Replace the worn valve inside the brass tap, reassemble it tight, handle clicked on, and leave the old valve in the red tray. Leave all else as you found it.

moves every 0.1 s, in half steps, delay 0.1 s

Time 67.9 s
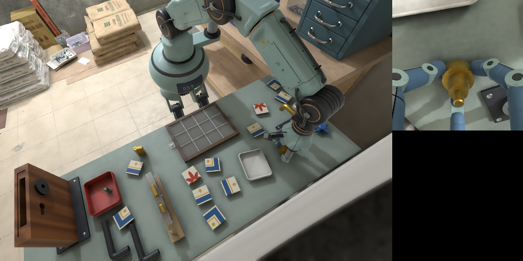C558 R563655321500600500543500590035t500475647i522513647m478513647e515559385

R500498500t500520490i476486486m523487487
R500482500t500519491
R501460498500496500500
R502430501500482500500
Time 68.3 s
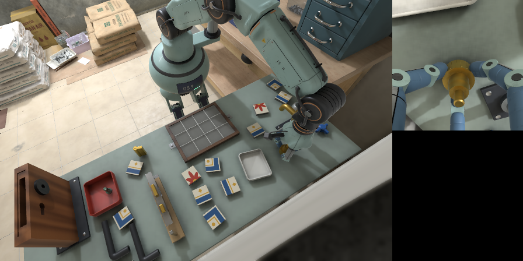C558 R563651321500600500542500591031t500478646i521513646m479512646e514558386

R503404508500462500500
R508390518500442500500
R514386529500428500500
R524398548500420500500
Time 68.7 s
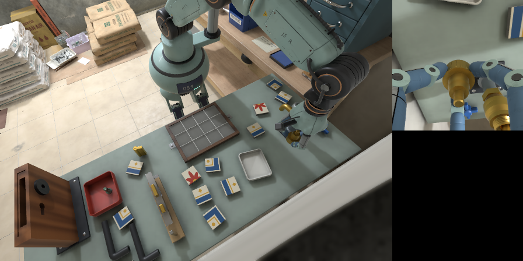C558 R565632324500600500511500599031t500478646i520513646m479512646e513551390

R533414564502420501500
R537446575502432501500
R538476573500446500500
R528502554500464500500
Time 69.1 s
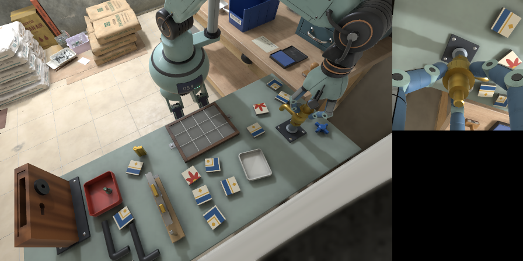C558 R573616340500600499454501589031t500478646i520513646m479512646e513540401

R514520529502480501500
R506518511
R501508503501498498500
R500500500501500498500
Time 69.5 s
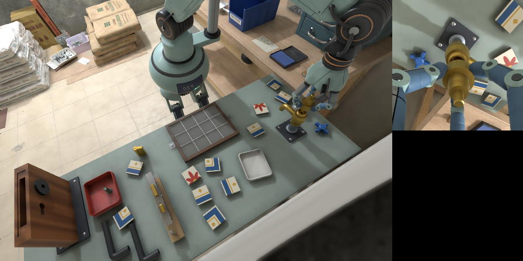C558 R575619344500600500446500584031t500478646i520513646m479512646e513540403

hold
hold
R501514498
R501526498
